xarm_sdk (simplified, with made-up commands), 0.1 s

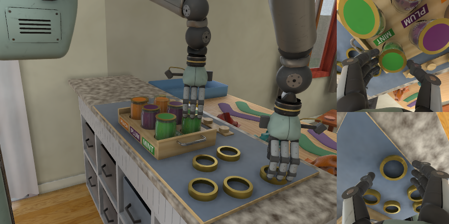R 554 -399 52, 0 1 -100, -66 -75 0, 85, tips 0 -52 145, 23 51 146, 0 51 147, -23 50 147. L 490 -116 126, -1 -1 -100, 63 78 -1, 64, tips 0 41 145, 23 -38 147, 0 -40 147, -23 -38 147. Camera -21 -736 399, 52 78 -34, 84 -54 4
right.set_servo_cartesian([554.0, -398.8, 51.7, -179.8, 0.3, -41.7])
right.set_gripper_position(576)
right.move_thumb(0.0, -51.9, 145.2)
right.move_index(23.0, 50.6, 146.3)
right.move_middle(0.0, 51.2, 147.0)
right.move_ring(-23.0, 50.4, 146.7)
left.set_servo_cartesian([490.0, -116.3, 126.0, -179.1, 0.2, 141.2])
left.set_gripper_position(431)
left.move_thumb(0.0, 41.4, 145.2)
left.move_index(23.0, -38.2, 146.6)
left.move_middle(0.0, -40.3, 147.0)
left.move_ring(-23.0, -38.4, 146.6)

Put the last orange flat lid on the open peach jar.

right.set_servo_cartesian([553.9, -398.8, 51.8, -179.8, 0.3, -41.7])
right.set_gripper_position(582)
right.move_thumb(0.0, -52.2, 145.2)
right.move_index(23.0, 51.0, 146.3)
right.move_ring(-23.0, 50.7, 146.7)
left.set_servo_cartesian([493.0, -113.0, 145.0, -179.0, -0.4, 142.5])
left.set_gripper_position(486)
left.move_thumb(0.0, 46.9, 145.2)
left.move_index(23.0, -44.2, 146.6)
left.move_middle(0.0, -45.3, 147.0)
left.move_ring(-23.0, -44.4, 146.6)
